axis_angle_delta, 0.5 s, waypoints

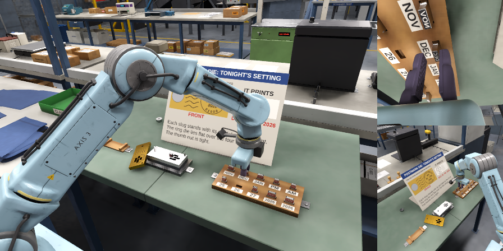R 575 -311 41, -1 -1 -100, 100 0 -1, 19. Base. Camera -10 -473 542, 74 45 -51, 49 -87 -6

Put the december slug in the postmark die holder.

position: 0.0 0.0 -0.8; gripper: 0.0
base: 0.0 0.0 0.0
